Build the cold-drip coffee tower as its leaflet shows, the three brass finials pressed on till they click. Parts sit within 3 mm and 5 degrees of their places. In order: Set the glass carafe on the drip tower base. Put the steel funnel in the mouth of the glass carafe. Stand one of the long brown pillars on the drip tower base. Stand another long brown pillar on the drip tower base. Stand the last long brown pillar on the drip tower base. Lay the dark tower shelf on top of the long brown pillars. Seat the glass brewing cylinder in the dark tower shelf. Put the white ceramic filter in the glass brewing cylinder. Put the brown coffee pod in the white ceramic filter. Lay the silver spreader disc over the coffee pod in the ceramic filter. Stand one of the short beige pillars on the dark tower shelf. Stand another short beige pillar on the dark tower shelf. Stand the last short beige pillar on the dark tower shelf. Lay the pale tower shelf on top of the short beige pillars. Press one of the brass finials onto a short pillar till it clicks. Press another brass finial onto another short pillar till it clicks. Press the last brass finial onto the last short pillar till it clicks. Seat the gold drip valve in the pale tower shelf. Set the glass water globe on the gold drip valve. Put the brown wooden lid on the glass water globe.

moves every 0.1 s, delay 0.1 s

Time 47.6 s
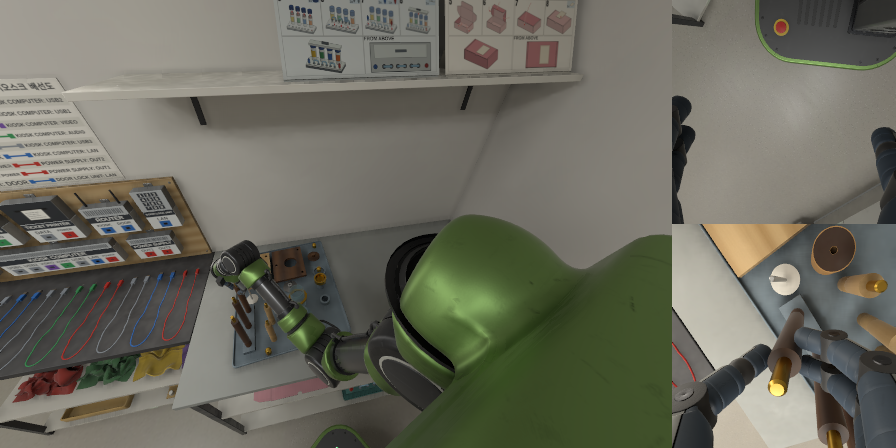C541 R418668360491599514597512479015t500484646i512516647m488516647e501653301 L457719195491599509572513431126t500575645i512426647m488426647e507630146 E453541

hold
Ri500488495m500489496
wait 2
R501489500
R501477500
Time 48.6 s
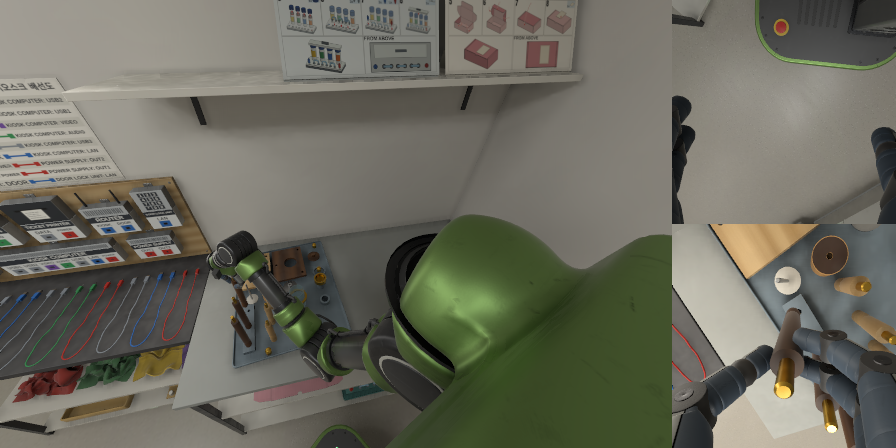C541 R419655361491599515597512479012t500486644i512515646m488514646e496649305 L457719195491599509572512431126t500575645i512426647m488426647e507630146 E453541

R524445519500506500500
R532452526500508500500
R540464533500510500500
R546476538499512499500
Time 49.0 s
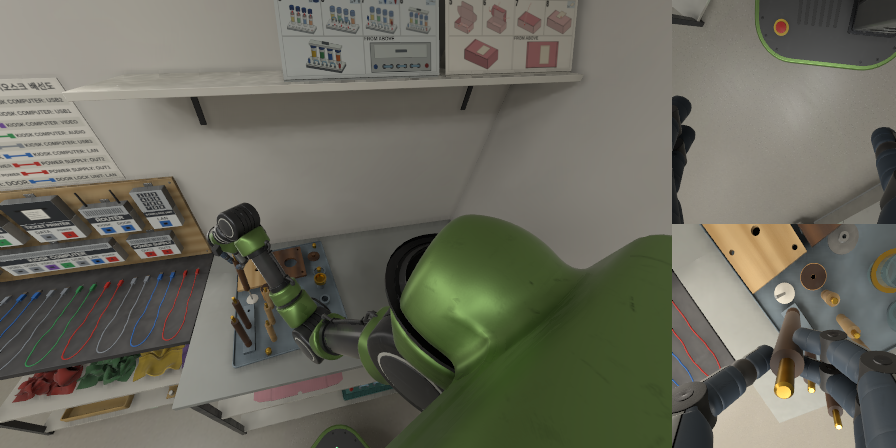C541 R423636368492598515596512473012t500486644i512515646m488514646e490644315 L455718195491599509572512432126t500575645i512426647m488426647e506629146 E453541

R549488541499512499500
R550497542500512499500
R550502542500511499500
R551504542501511499500
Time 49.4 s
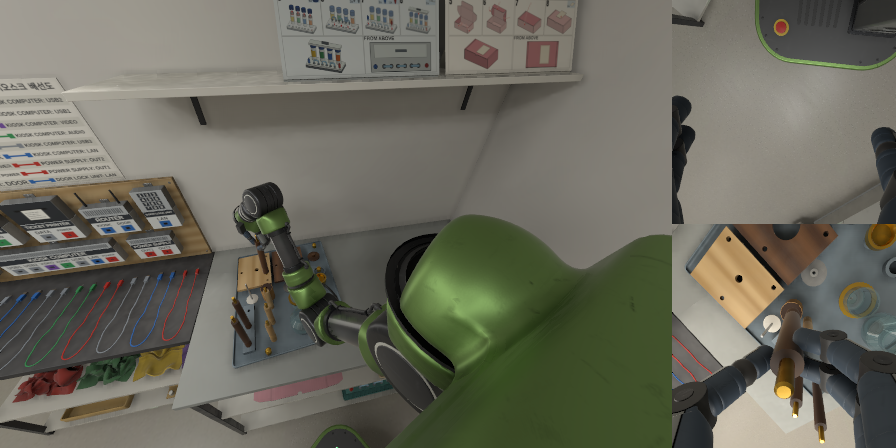C541 R444632382494599515590511459012t500486644i512515646m488514646e499643321 L457718195491599509572512431126t500575645i512426647m488426647e507630146 E453541

R550505542500511499500
R550505541500511500500
R550505541500511500500
R551505541501511499500
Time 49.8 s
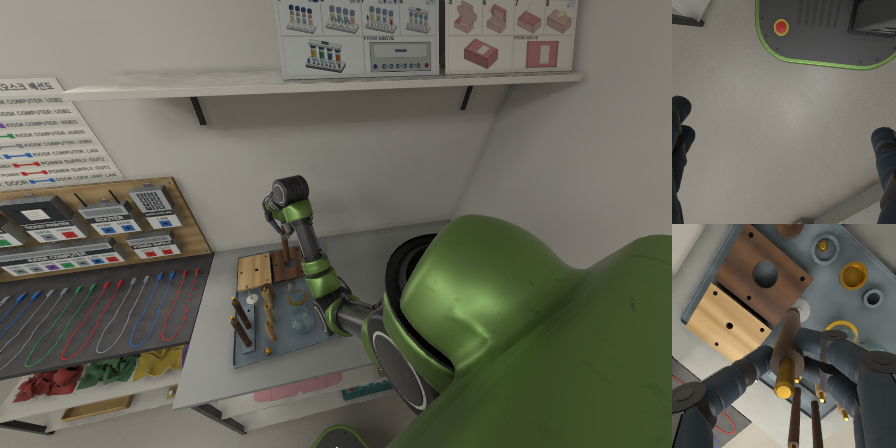C541 R462634397497599515584511447012t500486644i512515646m488514646e507643327 L457718195491599509572513431126t500575645i512426647m488426647e507630146 E453541

R552505540501511499500
R553505538500511499500
R554505536500510499500 L500500499
R555504535500510499500
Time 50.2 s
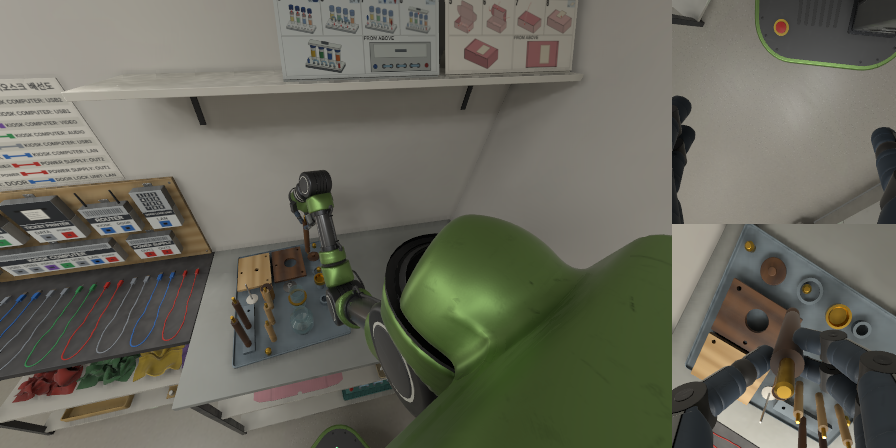C541 R480637412500599515576510436012t500486644i512515646m488514646e515641332 L457718195491599509572513431126t500575645i512426647m488426647e507630146 E453541

R556504532501511500500
R557505530501511500500
R559505527501511500500
R560505525500511499500t500512496i500487495
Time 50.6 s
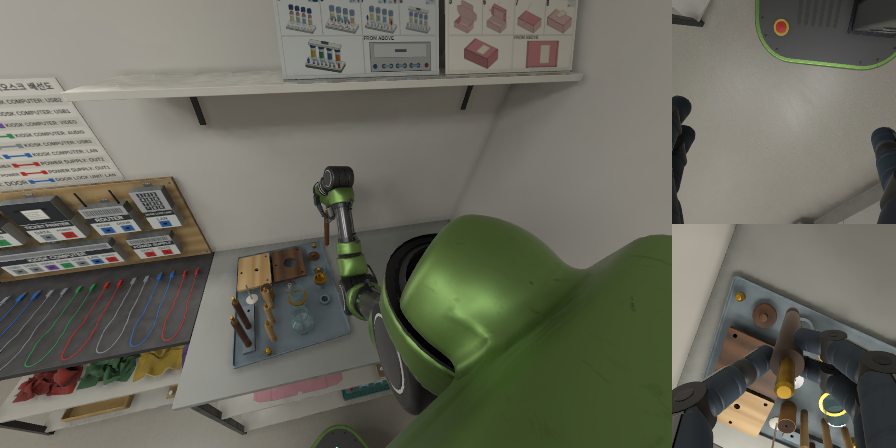C541 R500639423502599515568510427012t500486644i512515646m488514646e523639336 L457718195491599509572512431126t500575645i512426647m488426647e507630146 E453541

R561504523500511499500
R561505521500511499500
R562505518500510499500
R563505516500510499500
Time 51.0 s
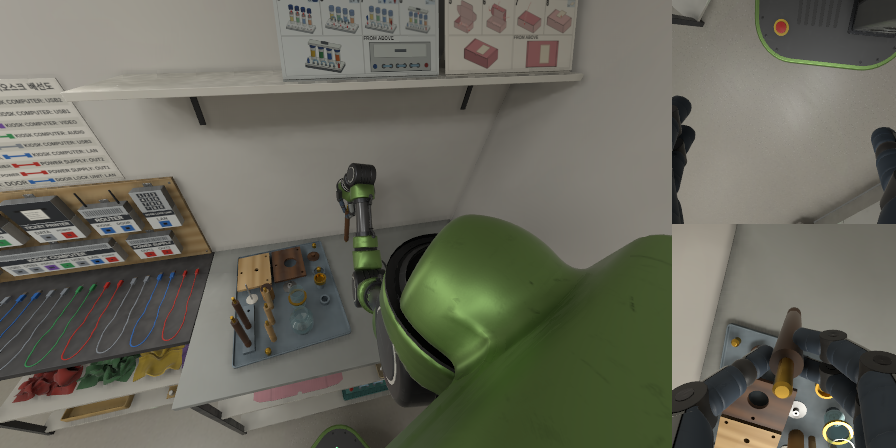C541 R521641432504599514557509419012t500486645i512515646m488514646e532637339 L457718195491599509572513431126t500575645i512426647m488426647e507630146 E453541

R564504513500511499500
R564504510501511500500
R564504508501511500500
R565505507500511499500
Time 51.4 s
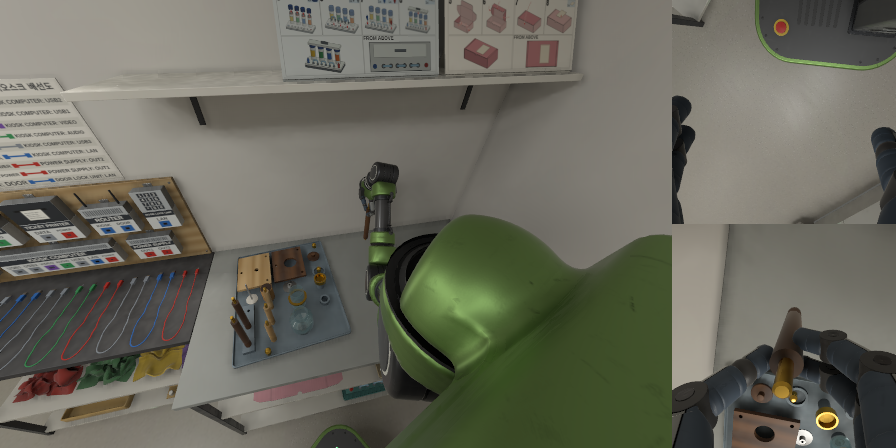C541 R544643436506599513546509412012t500486645i512515646m488514646e541635341 L457718195491599509572513431126t500575645i512426647m488426647e507630146 E453541

R565505506500511499500
R565505504500511499500
R565504504500511500500
R565504504500510499500
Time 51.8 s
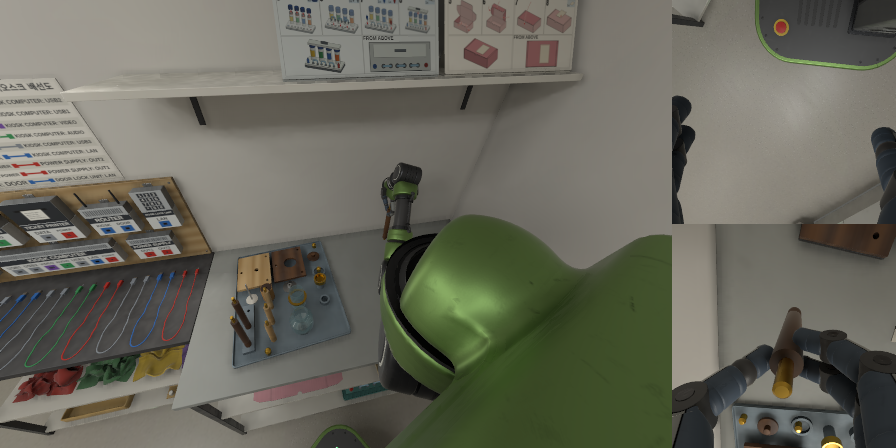C541 R567646439508599512534508406012t500486645i512515646m488514646e550632342 L457718195491599509572513431126t500575645i512426647m488426647e507630146 E453541

R565504505500510499500
R565504505500510499500
R565504504500511500500
R564505504500511500500
